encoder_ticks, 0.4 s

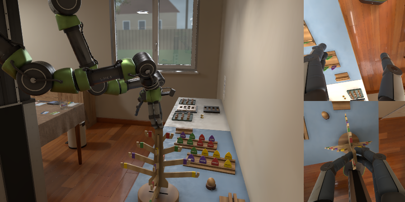R joints -46 36 65 23 -78 113, 531 255 1107, 24 -9 -97, 29 -94 16, 0, tips 0 -9 144, 12 7 146, -12 7 145. L joints 62 11 85 -38 -113 -71, 226 621 994, 0 0 -100, -100 0 0, 126, tips 0 75 145, 12 -74 147, -12 -74 147. Torso joints 840. Base. Camera 954 -449 1404, -53 82 -24, 84 54 0
1528,2463,2791,2306,1159,3336,0,0,-9,144,12,7,146,-12,7,145,2749,2172,3016,1618,767,1236,126,0,75,145,12,-74,147,-12,-74,147,840,0,0,2048

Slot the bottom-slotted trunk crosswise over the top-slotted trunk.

1528,2458,2775,2308,1177,3328,0,0,17,129,12,-21,129,-12,-19,128,2749,2173,3016,1618,767,1236,126,0,75,145,12,-74,147,-12,-74,147,840,0,0,2048
